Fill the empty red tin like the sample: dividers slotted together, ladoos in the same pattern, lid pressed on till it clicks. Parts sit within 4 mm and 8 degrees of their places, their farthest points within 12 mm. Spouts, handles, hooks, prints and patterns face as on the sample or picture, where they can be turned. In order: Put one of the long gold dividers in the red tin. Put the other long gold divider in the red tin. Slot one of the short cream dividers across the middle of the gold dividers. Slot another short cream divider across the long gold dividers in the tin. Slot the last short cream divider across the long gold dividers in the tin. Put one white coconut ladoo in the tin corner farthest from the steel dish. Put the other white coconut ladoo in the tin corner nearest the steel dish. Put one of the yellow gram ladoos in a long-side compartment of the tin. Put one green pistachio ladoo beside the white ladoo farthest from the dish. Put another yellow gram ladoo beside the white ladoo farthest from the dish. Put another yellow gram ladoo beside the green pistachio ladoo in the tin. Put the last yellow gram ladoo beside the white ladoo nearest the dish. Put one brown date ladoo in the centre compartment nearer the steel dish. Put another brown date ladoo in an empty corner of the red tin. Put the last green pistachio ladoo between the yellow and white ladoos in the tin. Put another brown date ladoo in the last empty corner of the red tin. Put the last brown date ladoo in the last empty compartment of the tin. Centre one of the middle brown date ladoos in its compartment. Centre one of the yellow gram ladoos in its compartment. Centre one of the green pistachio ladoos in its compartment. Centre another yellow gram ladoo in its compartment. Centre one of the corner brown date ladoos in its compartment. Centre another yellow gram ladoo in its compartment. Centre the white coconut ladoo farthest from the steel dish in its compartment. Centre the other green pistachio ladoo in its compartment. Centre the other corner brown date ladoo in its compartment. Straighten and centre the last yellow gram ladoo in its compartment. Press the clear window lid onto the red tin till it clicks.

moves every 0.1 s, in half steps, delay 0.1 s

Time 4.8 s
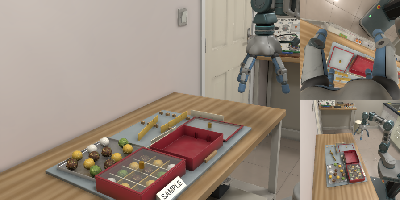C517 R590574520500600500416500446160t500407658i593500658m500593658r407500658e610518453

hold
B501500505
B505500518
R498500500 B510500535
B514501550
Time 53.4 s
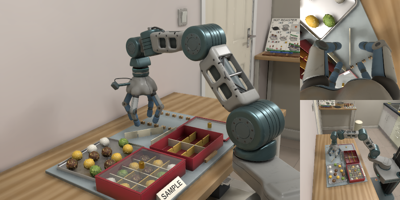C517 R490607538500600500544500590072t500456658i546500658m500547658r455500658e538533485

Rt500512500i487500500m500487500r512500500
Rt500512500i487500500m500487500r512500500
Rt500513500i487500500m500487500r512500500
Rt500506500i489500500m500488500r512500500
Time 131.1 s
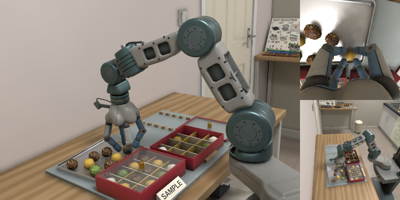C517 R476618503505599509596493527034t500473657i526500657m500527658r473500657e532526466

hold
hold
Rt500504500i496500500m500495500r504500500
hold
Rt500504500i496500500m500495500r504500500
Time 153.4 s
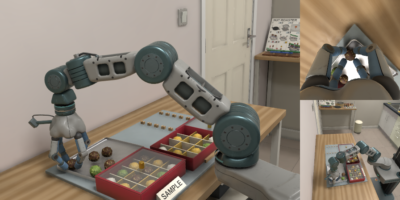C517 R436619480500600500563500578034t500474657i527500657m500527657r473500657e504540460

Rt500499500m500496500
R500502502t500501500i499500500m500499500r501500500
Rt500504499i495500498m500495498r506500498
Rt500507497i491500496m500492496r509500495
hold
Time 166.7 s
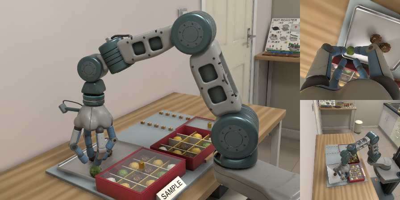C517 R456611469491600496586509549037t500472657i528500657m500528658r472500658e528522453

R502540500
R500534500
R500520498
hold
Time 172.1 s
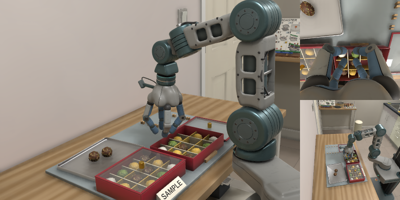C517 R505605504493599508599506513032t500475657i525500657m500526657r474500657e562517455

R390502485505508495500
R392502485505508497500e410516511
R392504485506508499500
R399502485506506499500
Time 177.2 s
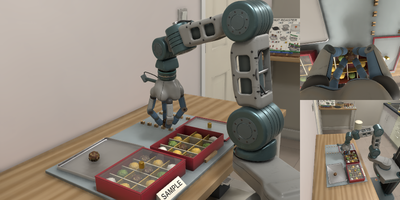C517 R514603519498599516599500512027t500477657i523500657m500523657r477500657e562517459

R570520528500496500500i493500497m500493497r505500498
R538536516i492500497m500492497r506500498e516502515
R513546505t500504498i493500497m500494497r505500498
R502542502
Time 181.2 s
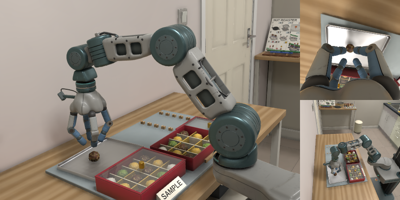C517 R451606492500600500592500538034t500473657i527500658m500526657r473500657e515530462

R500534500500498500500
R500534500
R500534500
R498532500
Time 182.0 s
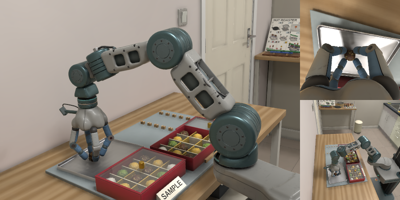C517 R450619492500600500592500539034t500473657i527500658m500526657r473500657e513533463

hold
hold
Rt500504501i495500500m500495500r505500500
hold
Rt500504500i494500500m500495500r505500500
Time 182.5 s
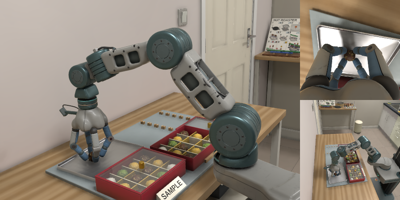C517 R450619492500600500592500539031t500475658i525500658m500525658r475500658e513533463

Rt500502499i497500499m500497499r502500499
Rt500505497i493500496m500493496r507500496
Rt500506497i490500495m500490495r510500495
hold
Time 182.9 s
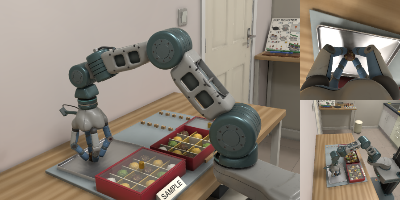C517 R450619492500600500592500539028t500476657i523500658m500524657r476500657e513533463

hold
R500488500
R500468500
R500452500
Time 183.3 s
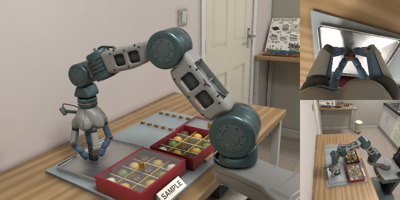C517 R450617492500600500592500539027t500477657i523500657m500523657r476500657e513532463

R500442500
R513444503500502500500
R537448508500504500500
R565464515500506500500
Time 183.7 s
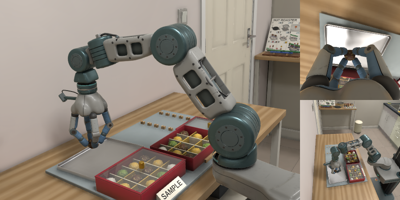C517 R452606492500600500592500538027t500477657i523500657m500523657r477500657e516530462

R588482518500508500500e577470506
R601496521500508500500
R606500524500508500500
R605500522500508498500
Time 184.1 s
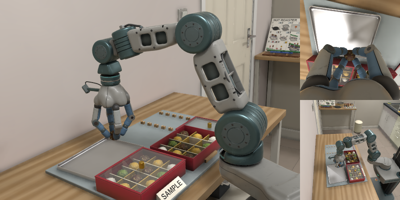C517 R471602496499600501595500533027t500477657i523500657m500523657r477500657e531523462

R605500520498510498500
R605500522498510498500
R606500524500510498500
R605500522500508500500
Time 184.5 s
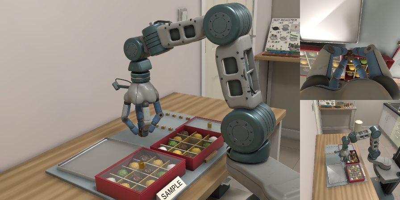C517 R494603501500600500596500526027t500477657i523500657m500523657r477500657e549519460

R605500522500508500500
R605498522500510498500
R603498523500510498500
R595508520500508498500
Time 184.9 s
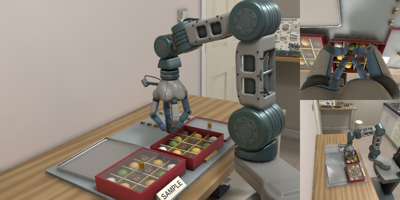C517 R516602505499600500598501520027t500477657i523500657m500523657r477500657e564517457

R580524517500506498500
R552536511500506498500e524500507
R524544505
R506544501500500500500
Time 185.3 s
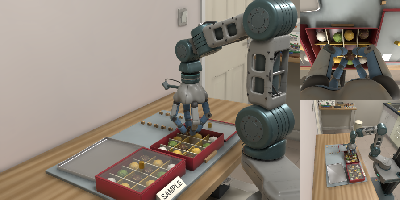C517 R531608508500600500599500515027t500477657i523500657m500523657r477500657e573517455

R500542500
R500530500
R500514500
hold
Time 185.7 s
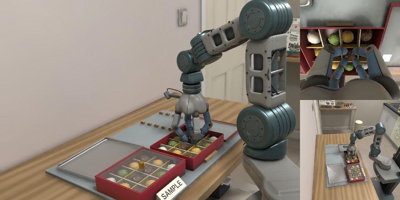C517 R531616509500600500599500515027t500477657i523500657m500523657r477500657e571517458

hold
Rt500503499i495500498m500495498r504500498
Rt500501500i499500500m500499500r501500500
Rt500498500i502500500m500502500r498500500
hold
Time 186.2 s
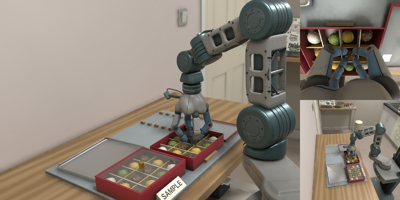C517 R531616509500600500599500515027t500477657i523500657m500523657r477500657e571517458

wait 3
Rt500498501i502500501m500502501r498500501
R500500500
R500496500t500497501i503500501m500503501
R500494498r497500501
hold
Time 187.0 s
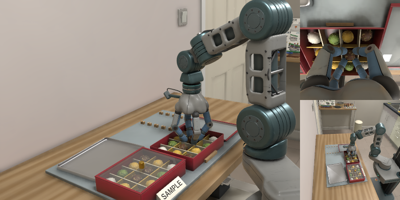C517 R531615509500600500599500515030t500475657i524500657m500524657r475500657e571517458

Ri501500500m500501500r499500500
R500500500t500501500i499500500m500499500r500500499
hold
R500494500t500509500i490500500m500491500r508500501
R497482497t500502499i497500499m500497499r502500500
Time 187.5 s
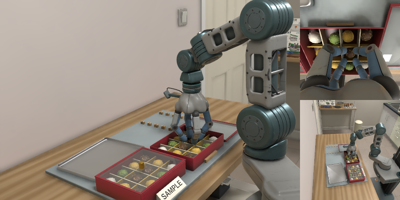C517 R531615508500600500599500515031t500475657i525500658m500525657r474500656e571517458

R492476493t500502500i498500500m500498500r500500501
R490484490t500504500i495500500m500496500r504500500
R487494488t500503501i496500501m500497501r504500501
R486500485t500504500i495500500m500496500r505500500
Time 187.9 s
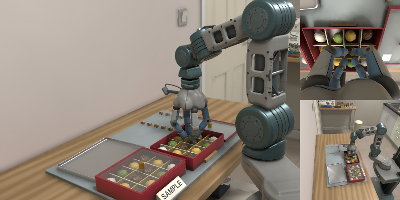C517 R530611507500600500599500515020t500481657i519500658m500519657r479500657e572517456

R484502481t500501500i499500500m500499500
R481500478t500505498i493500497m500494497r506500497
R481504478t500502500i499500500m500498500r502500500
R478514476t500502499i496500498m500496498r504500498
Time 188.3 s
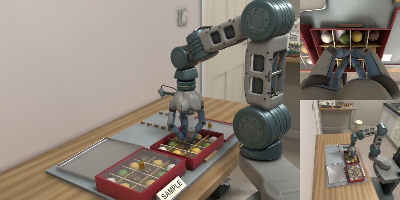C517 R526611503500600500599500515012t500485657i514500657m500515656r484500656e571517454

R479520480t500504498i492500496m500492497r508500497
R489520488t500500501i499500500m500501500r501500500
R497514495t500502499i496500498m500497498r503500498
R502508498t500498501i504500502m500503502r497500502
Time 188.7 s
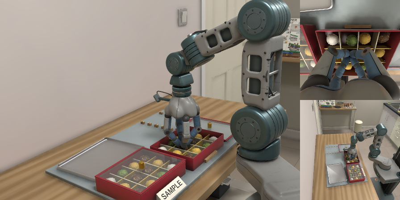C517 R523615499500600500599500515008t500486657i512500656m500513656r487500656e569517454

R505504495i505500502r497500502
R507502492t500498501i504500502m500504502r495500502
R507502492t500501500i497500499m500498499r502500499
R503500497t500504498i492500496m500494497r506500497
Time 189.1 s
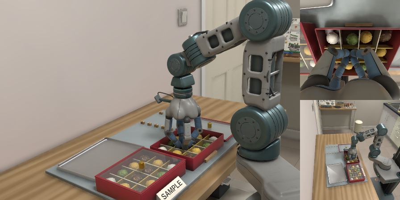C517 R523615498500600500599500515011t500485657i515500657m500515657r484500657e569517454

R502496500
R500488500
R494484493t500501500i499500499m500499499r501500499
R483486479t500497502i505500502m500503502r496500502
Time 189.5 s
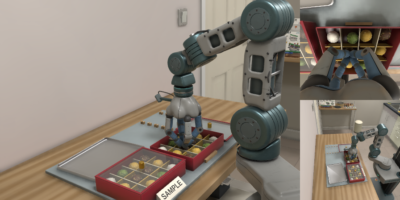C517 R524614498500600500599500515006t500487656i511500655m500512655r488500655e570517453

R474494465
R468504458
R473512463r499500501
R486516481
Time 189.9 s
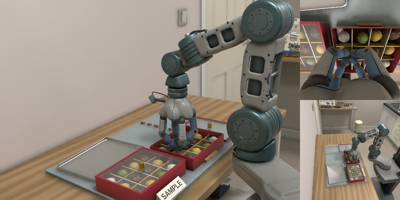C517 R518613490500600500599500515011t500485657i515500657m500515657r485500657e570517450

R495514495
R498508498
R497502495m500501500
R494502493
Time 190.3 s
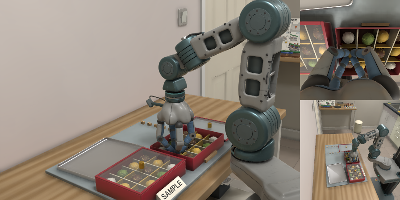C517 R517615489500600500599500515011t500485657i515500657m500515657r485500657e568517450

R494502493
Ri501500501m500501501
R500498498
R500490498
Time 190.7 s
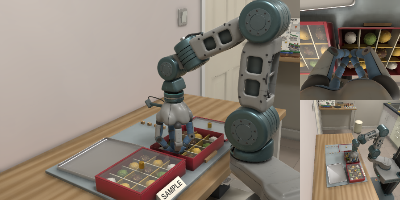C517 R516615488500600500599500515011t500485657i515500657m500515657r485500657e568517450

R499482513
R497480550e489498525
R496484577i499500500
R496490583
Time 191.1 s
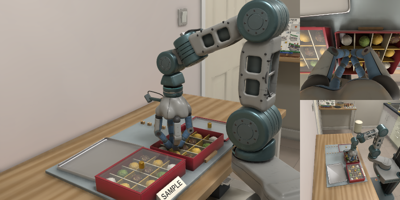C517 R515612494500600500599500515012t500485657i516500658m500516658r485500657e567517452

R496494568
R499498543
R500498520
R499498506
